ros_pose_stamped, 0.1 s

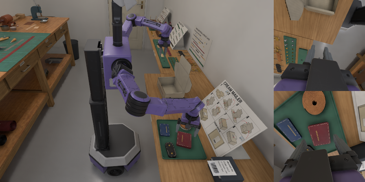R 437 -453 77, 0 0 -100, 93 -38 0, 94. L 442 277 244, 0 0 -100, -100 -3 0, 31. Base. Camera 44 -1055 841, 11 79 -60, 99 -11 5
right_pose: {position: {x: 0.4367, y: -0.4527, z: 0.0770}, orientation: {x: -0.830, y: -0.558, z: 0.001, w: 0.000}}
right_gripper: {position: 0.0940}
left_pose: {position: {x: 0.4421, y: 0.2766, z: 0.2444}, orientation: {x: -0.718, y: 0.696, z: -0.003, w: 0.000}}
left_gripper: {position: 0.0313}
base: {forward: 0.0000, left: 0.0000, turn_left: 0.000}

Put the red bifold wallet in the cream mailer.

right_pose: {position: {x: 0.4368, y: -0.4607, z: 0.0754}, orientation: {x: -0.826, y: -0.564, z: 0.004, w: -0.002}}
left_pose: {position: {x: 0.4419, y: 0.2788, z: 0.2454}, orientation: {x: -0.707, y: 0.707, z: -0.001, w: 0.001}}
